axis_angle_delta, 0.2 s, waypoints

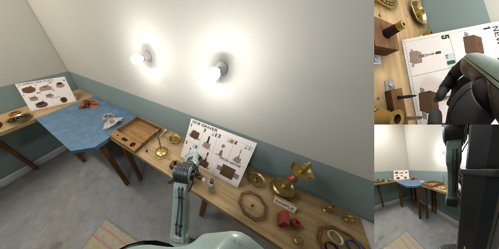R 310 -405 108, -27 -39 -88, 72 -69 8, 7, tips 22 37 129, 24 75 130, 8 52 89, -14 48 80. Base. Head -48 40. Camera 87 -63 784, 51 -57 -64, -74 -67 0

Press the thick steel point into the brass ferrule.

position: -1.2 -0.6 -1.8; rotation: -0.40 0.47 -0.79 1.5; gripper: 0.8; thumb: 0.0 -0.1 -0.1; index: 0.0 0.0 0.0; middle: 0.0 0.0 0.0; ring: 0.0 0.0 0.0
